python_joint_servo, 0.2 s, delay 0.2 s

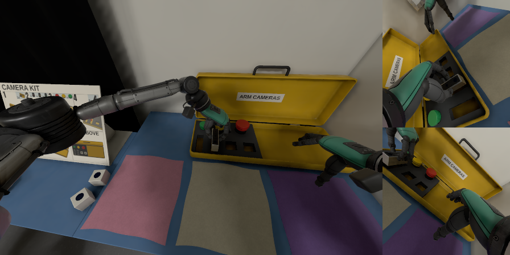R joints 2 29 24 144 42 -85 5, 438 -287 868, 21 5 -98, 96 15 21, 96, tips 15 -12 123, 21 106 124, 4 106 125, -13 107 122, -28 104 102. L joints 97 29 -86 85 107 -61 -40, 534 -23 841, 0 1 -100, 1 100 1, 21, tips 16 -29 124, 24 -64 125, 6 -64 125, -10 -42 56, -22 -42 51. Torso joints 162. Base. Head 8 30. Camera 191 13 1207, 72 12 -69, 14 -99 -3
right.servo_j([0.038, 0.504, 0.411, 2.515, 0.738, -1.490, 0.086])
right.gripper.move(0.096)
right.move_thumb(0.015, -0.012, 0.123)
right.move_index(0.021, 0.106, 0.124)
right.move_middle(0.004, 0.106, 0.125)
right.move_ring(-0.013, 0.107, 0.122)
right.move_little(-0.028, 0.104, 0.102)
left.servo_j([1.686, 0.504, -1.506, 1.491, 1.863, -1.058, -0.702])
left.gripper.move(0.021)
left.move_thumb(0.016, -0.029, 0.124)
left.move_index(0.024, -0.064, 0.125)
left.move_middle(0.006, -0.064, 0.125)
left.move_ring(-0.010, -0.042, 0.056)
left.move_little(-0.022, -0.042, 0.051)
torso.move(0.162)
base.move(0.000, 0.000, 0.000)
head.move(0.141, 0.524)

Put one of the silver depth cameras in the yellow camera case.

left.servo_j([1.667, 0.506, -1.510, 1.485, 1.845, -1.037, -0.717])
left.gripper.move(0.006)
left.move_thumb(0.017, -0.049, 0.117)
left.move_index(0.022, -0.054, 0.122)
left.move_middle(0.005, -0.054, 0.121)
left.move_ring(-0.011, -0.042, 0.056)
left.move_little(-0.021, -0.042, 0.051)
head.move(0.140, 0.525)
